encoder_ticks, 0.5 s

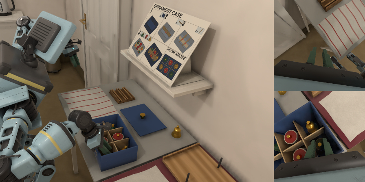R joints 138 110 -85 134 -105 81 -135, 394 -522 849, 49 -20 -85, -38 -93 1, 26. L joints 13 121 45 127 121 -61 6, 450 224 931, 25 -33 -91, -75 -66 3, 22. Torso joints 230. Base. Camera 147 -1172 1587, 42 74 -52, 89 -46 7
3617,3305,1081,3572,849,2967,516,26,2194,3430,2555,3489,3426,1359,2113,22,230,0,0,2048

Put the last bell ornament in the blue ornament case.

3631,3277,1161,3549,908,3041,504,26,2194,3430,2555,3489,3426,1359,2113,22,230,0,0,2048
